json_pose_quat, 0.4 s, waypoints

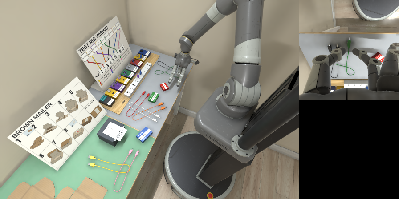R 461 -224 865, 0 0 -100, -20 98 0, 19, tips 0 -22 176, 30 120 161, 0 20 178, -30 124 157. Base. Camera 64 595 1777, 37 -44 -82, -76 -65 0
{"arm": {"position": [0.461, -0.224, 0.865], "rotation": [0.001, 0.098, -0.995, 0.002], "gripper": 0.019, "thumb": [0.000, -0.022, 0.176], "index": [0.030, 0.120, 0.161], "middle": [0.000, 0.020, 0.178], "ring": [-0.030, 0.124, 0.157]}, "base": [0.000, 0.000, 0.000]}

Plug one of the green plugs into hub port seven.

{"arm": {"position": [0.460, -0.225, 0.823], "rotation": [0.001, 0.164, -0.986, 0.001], "gripper": 0.020, "index": [0.030, 0.126, 0.157], "ring": [-0.030, 0.126, 0.157]}}
